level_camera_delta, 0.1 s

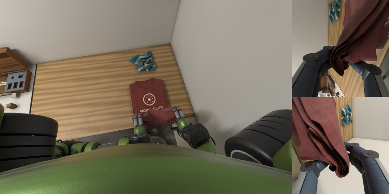R 161 702 195, -16 57 81, -10 -82 56, 2, tips 0 -10 146, 12 9 148, -12 10 148. L -43 701 157, -16 57 81, 10 82 -56, 0, tips 0 10 145, 12 -6 147, -12 -5 148. Base. Head 0 68. Camera 1026, 0 93 38, 100 0 0

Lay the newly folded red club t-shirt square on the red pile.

R504511501498501499498t500532480i500474486m500474486 L504512501498501499500t500470482i500524487m500526485 E499500
